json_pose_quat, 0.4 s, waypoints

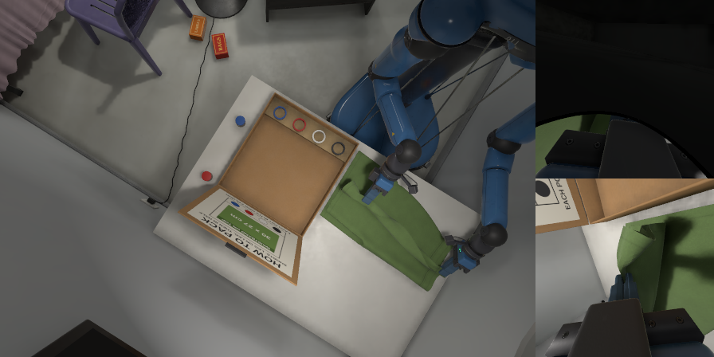R 479 -166 143, 71 -20 -67, -64 19 -74, 5. L 646 169 90, 71 -21 -68, 65 -18 74, 6. Base. Camera 566 -492 1445, -5 -1 -100, -27 96 0
{"right": {"position": [0.479, -0.166, 0.143], "rotation": [0.245, -0.550, 0.730, -0.323], "gripper": 0.005}, "left": {"position": [0.646, 0.169, 0.090], "rotation": [0.323, 0.731, 0.551, 0.240], "gripper": 0.006}, "base": [0.000, 0.000, 0.000]}

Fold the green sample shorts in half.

{"right": {"position": [0.520, -0.178, 0.186], "rotation": [0.233, -0.556, 0.736, -0.309], "gripper": 0.000}, "left": {"position": [0.670, 0.162, 0.112], "rotation": [0.307, 0.738, 0.555, 0.230], "gripper": 0.002}}
